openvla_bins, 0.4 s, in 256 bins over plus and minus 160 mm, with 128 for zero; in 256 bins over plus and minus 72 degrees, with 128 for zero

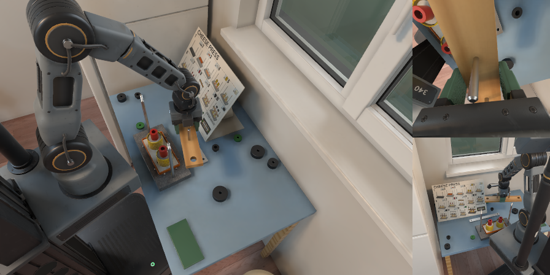R -66 -37 915, -2 58 81, 98 -16 14, 54. Base. Camera 965, 3 -59 -81

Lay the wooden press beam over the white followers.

82 81 123 129 114 109 119 128 128 128
